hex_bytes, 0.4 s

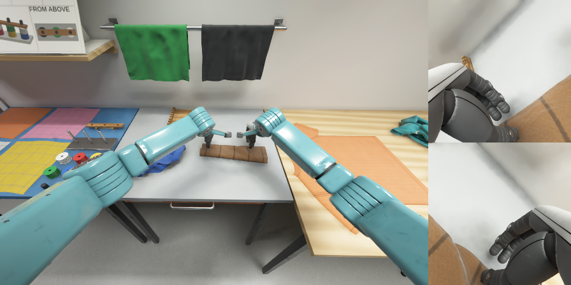R 152 498 497, 1 100 1, 1 -1 100, 21, tips 15 29 124, 21 65 125, 4 64 125. L -24 497 498, 0 100 2, -1 2 -100, 21, tips 15 -29 125, 21 -64 125, 4 -65 125. Base. Head 0 45. Camera 1290, 0 71 71, 100 0 0

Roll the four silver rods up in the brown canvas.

7F777F7AF8008008006537FC6FB8028018F68017FF8F68007F98517BF8008008005FA80091E7F27F57077FF800705805800800800800800
